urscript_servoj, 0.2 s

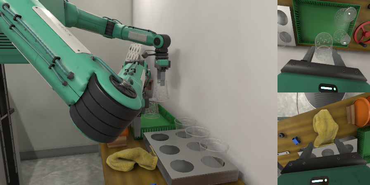R joints 46 31 -78 116 51 -94 77, 417 -78 142, 1 1 -100, -4 100 1, 75. L joints 75 53 -89 99 79 -80 49, 586 306 232, 0 0 -100, -4 100 0, 59. Torso joints 817. Base. Camera 347 -817 452, 11 97 -23, 99 -11 0
servoj([0.8055, 0.5456, -1.3661, 2.0230, 0.8875, -1.6354, 1.3463]) # right
rq_move(82) # right
servoj([1.3055, 0.9268, -1.5611, 1.7295, 1.3762, -1.3887, 0.8607]) # left
rq_move(118) # left
set_torso([0.817])
set_base([0.000, 0.000, 0.0000])

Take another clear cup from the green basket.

servoj([0.8063, 0.5440, -1.3660, 2.0216, 0.8884, -1.6378, 1.3469]) # right
rq_move(89) # right
rq_move(123) # left
set_base([0.000, 0.000, 0.0001])
